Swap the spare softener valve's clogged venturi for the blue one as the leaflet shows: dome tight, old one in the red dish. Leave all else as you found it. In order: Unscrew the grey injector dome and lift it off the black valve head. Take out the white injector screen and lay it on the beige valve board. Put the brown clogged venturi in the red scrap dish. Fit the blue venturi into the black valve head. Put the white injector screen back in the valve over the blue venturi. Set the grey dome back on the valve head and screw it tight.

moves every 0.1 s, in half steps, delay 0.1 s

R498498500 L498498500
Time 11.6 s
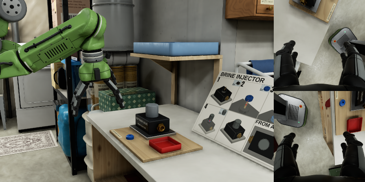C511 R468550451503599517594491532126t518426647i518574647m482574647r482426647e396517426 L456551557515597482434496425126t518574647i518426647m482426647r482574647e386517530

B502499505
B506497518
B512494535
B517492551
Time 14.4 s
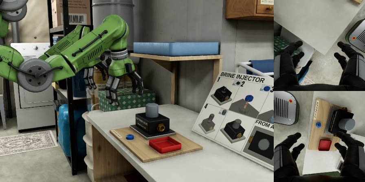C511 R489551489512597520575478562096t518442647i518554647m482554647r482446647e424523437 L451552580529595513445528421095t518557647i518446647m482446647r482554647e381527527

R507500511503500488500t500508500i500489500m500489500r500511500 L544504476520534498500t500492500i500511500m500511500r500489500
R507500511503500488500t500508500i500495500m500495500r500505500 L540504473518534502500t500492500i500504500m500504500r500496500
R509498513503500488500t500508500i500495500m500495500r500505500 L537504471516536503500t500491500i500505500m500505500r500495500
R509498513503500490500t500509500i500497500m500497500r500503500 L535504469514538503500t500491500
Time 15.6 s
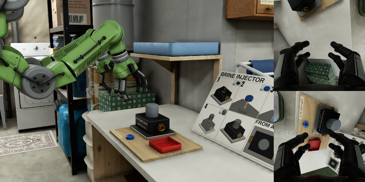C511 R497551499531592525569460561059t518462646i518537647m482537647r482463647e424528439 L474555562537592514407537498059t518538646i518463647m482463647r482537647e385528526

R513500515 L522502476512538505500e514496499
R513500515500500498500 L522504478514538505500e514496499
R513498515 L520502482516538503500e512496499
R513498517e507500507 L517502485518542504500e508494499
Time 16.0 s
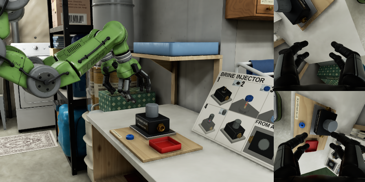C511 R500551502531592525568460561061t518461646i518539647m482539647r482461647e427528442 L479556557536592512409532526062t518539647i518461647m482461647r482539647e388527526

R513498517502498500500 L511500491526564506500
R513500515500498502500 L502498496535588511500
R513500515 L498498498541602514500
R513498515500498502500 L498498500543606514500
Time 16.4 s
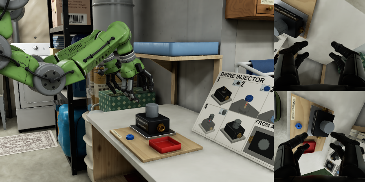C511 R503551506530592526568460562062t518461646i518539647m482539647r482461647e430527444 L481556556537592512433517572062t518539647i518461647m482461647r482539647e389526525

R511498515500498502500 L498500500543606514500
R513498515498500502500 L498498500543606514500
R511500515498500502500 L498498498545608514500
R511500515498498502500 L498498498545608516500
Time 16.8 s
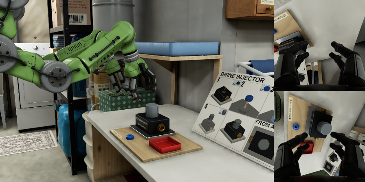C511 R506551509529593525568462562062t518461646i518539647m482539647r482461647e434526448 L481556556537592512502486599062t518539647i518461647m482461647r482539647e388523525

R511498513498498504500 L498500498543606516500
R513498513 L498496500543606514500
R511498513498500504500 L496500500543606514500e502504500
R509500513 L498498498543606514500
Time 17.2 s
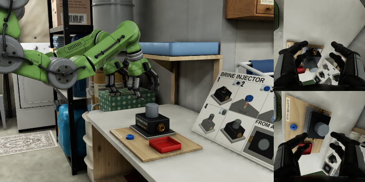C511 R508552512526594524569465564062t518461646i518539647m482539647r482461647e438524451 L481556556537592512570464562062t518539647i518461647m482461647r482539647e388521525

R509498511498498502500 L498498498543608514500
R509498511498498502500 L498498500543608514500e500496500
R507498511498500504500 L498498500543606514500
R507498509496500504500 L498498498545606514500
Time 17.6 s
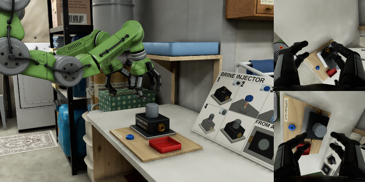C511 R510552515524595522569468565062t518461646i518539647m482539647r482461647e441522454 L481556556537592512592465484062t518539647i518461647m482461647r482539647e388521525

R507498509 L498498498545608514500
R507500509496498502500 L498500498543608516500
R505500506 L498498500543606516500
R506498504498500502500 L498500500541600514500
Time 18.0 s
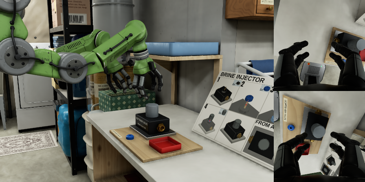C511 R512552517522596519569471566062t518461646i518539647m482539647r482461647e444520457 L481556556537592512555489417062t518539647i518461647m482461647r482539647e387519525

R502498502 L498500498525564508500
L498498498510526503500
hold
hold
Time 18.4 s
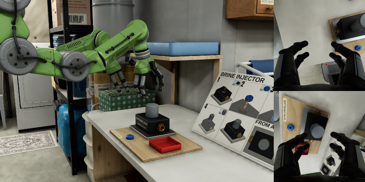C511 R513552518521596518570472566062t518461646i518539647m482539647r482461647e445519459 L481556556537592512519505402062t518539647i518461647m482461647r482539647e387518525

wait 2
L498498498
R496498498
L496496498
R498498498
L498498498
